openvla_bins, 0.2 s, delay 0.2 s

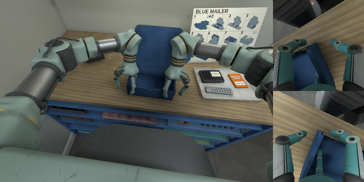R 180 3 643, -2 82 58, -96 -17 21, 74, tips 0 -45 146, 39 22 146, -37 26 147. L -46 -18 665, -10 83 55, -99 -12 1, 74, tips 0 46 146, 39 -23 146, -39 -21 147. Base. Head 7 55. Camera 1430, 0 -57 -82

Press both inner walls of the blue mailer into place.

134 129 128 128 128 128 103 128 128 128 128 128 128 128 127 127 128 128 128 128 128 128 140 128 128 128 128 128 128 128 128 128 128 128 128 128 128
